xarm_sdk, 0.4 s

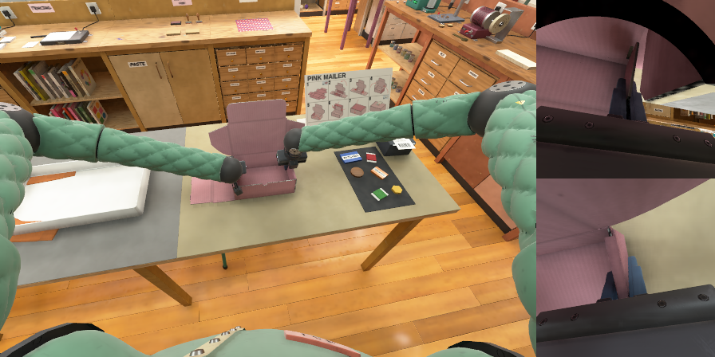R 804 -56 29, 30 6 -95, 21 -98 0, 9. L 766 176 55, 69 13 -71, -19 98 0, 2. Base. Head 2 50. Camera 142 4 753, 63 2 -77, 4 -100 0
right.set_servo_cartesian([804.1, -56.1, 29.4, 179.9, -17.9, 12.3])
right.set_gripper_position(71)
left.set_servo_cartesian([766.4, 176.2, 55.5, -180.0, 44.5, -169.1])
left.set_gripper_position(17)
base.move(0.0, 0.0, 0.0)
head.move(2.2, 50.0)

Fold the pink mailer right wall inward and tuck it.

right.set_servo_cartesian([803.7, -55.4, 29.5, 180.2, -17.8, 12.4])
right.set_gripper_position(1)
left.set_servo_cartesian([766.7, 176.7, 55.8, -179.9, 44.4, -169.0])
left.set_gripper_position(0)
